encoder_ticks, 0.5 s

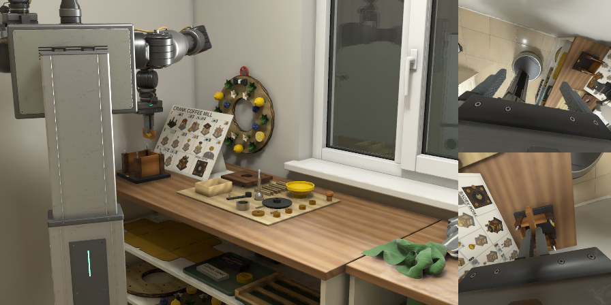R joints 95 37 -112 98 -71 1 128, 525 -291 216, -1 0 -100, -38 92 0, 7. L joints 146 24 -109 118 -70 48 -149, 399 164 563, 0 0 -100, 47 -88 0, 110. Torso joints 878. Base. Camera -1807 42 666, 94 -27 -23, -28 -96 -1
3128,2467,773,3165,1242,2065,3508,7,3714,2324,806,3391,1249,2590,354,110,878,0,0,2048

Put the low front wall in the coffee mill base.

3065,2315,783,2965,1269,2080,3480,0,3713,2324,807,3391,1249,2591,355,110,878,0,0,2048
